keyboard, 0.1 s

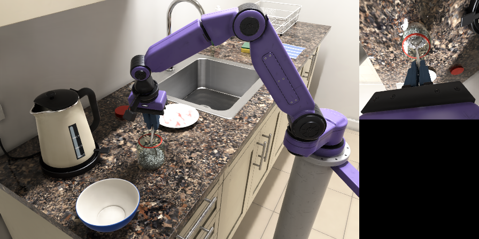R -78 501 748, 7 95 29, -97 0 25, 10. Camera 624, 0 54 84, 100 0 0

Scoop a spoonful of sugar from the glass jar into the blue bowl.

> f2 k2 x10
